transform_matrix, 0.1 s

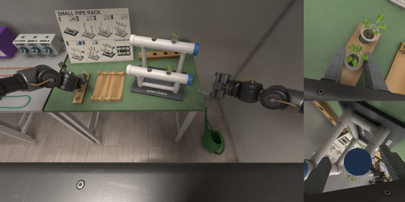R 558 -248 127, 60 68 -42, -68 14 -72, 80. L 636 418 47, 65 23 -72, 34 -94 0, 30. Base. Head 0 59. Camera 118 0 663, 52 0 -85, 0 -100 0
right matrix: 0.434 -0.675 0.596 0.558 -0.717 0.141 0.683 -0.248 -0.545 -0.724 -0.423 0.127; gripper: 0.080
left matrix: 0.680 0.337 0.651 0.636 0.244 -0.941 0.233 0.418 0.691 0.000 -0.723 0.047; gripper: 0.030
base: 0.000 0.000 0.000
head: 0.001 1.023

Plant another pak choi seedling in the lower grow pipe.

right matrix: 0.434 -0.675 0.596 0.558 -0.717 0.141 0.683 -0.249 -0.545 -0.724 -0.423 0.127
left matrix: 0.682 0.333 0.652 0.637 0.241 -0.943 0.230 0.416 0.691 0.000 -0.723 0.075; gripper: 0.026
